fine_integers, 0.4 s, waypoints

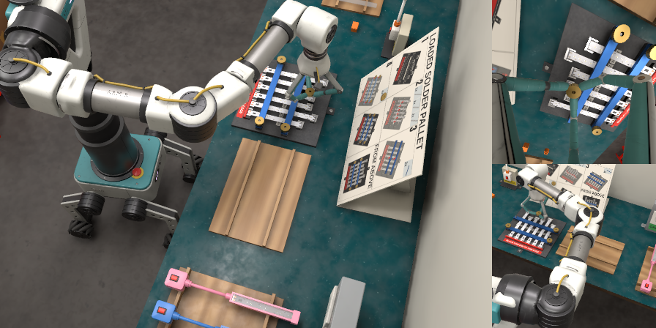R 678 50 38, 0 0 -100, -96 30 0, 19, tips 0 -16 167, 14 8 166, -15 8 167. Base. Camera 674 -793 1253, -10 45 -89, 99 15 -4
67821,5034,3831,18622,-25263,-41,1941,0,-1589,16685,1380,803,16624,-1450,779,16655,0,0,0

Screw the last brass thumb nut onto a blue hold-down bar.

66259,13958,3740,28086,-14120,54,457,0,-701,16207,540,200,16145,-540,37,16092,0,7,0
